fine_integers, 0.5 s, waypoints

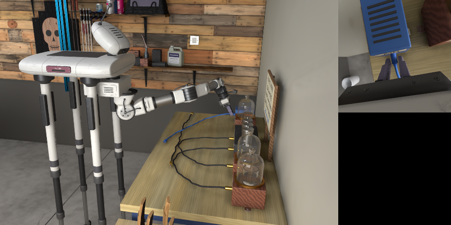R 817 453 46, 45 1 -89, 1 -100 -1, 21. Base. Camera 823 -1597 728, -20 93 -32, 98 21 1
81699,45319,4606,-30439,-158,-7313,2116,0,0,0

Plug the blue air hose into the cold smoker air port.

81337,45220,5345,-30426,-30,-7447,2804,-11,1,2
